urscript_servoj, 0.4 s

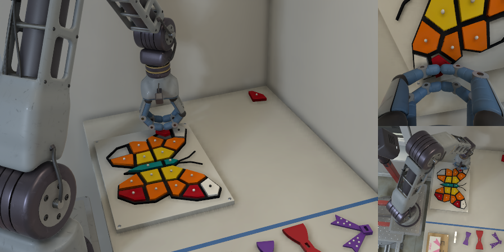R joints -48 24 117 0 39 -119, 630 356 831, 0 0 -100, -97 23 0, 0, tips 18 -8 131, 18 7 131, -18 6 129, -18 -6 130. Torso joints 298. Base. Camera 412 -665 1468, 23 82 -52, 95 -30 -5
servoj([-0.8434, 0.4204, 2.0411, 0.0015, 0.6816, -2.0693])
rq_move(255)
set_thumb([0.018, -0.008, 0.131])
set_index([0.018, 0.007, 0.131])
set_middle([-0.018, 0.006, 0.129])
set_ring([-0.018, -0.006, 0.130])
set_torso([0.298])
set_base([0.000, 0.000, 0.0000])

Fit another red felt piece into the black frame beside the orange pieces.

servoj([-0.8434, 0.4421, 2.0488, 0.0016, 0.6524, -2.0696])
set_thumb([0.018, -0.005, 0.128])
set_index([0.018, 0.001, 0.128])
set_middle([-0.018, 0.002, 0.127])
set_ring([-0.018, -0.001, 0.127])
set_base([0.000, 0.000, 0.0001])
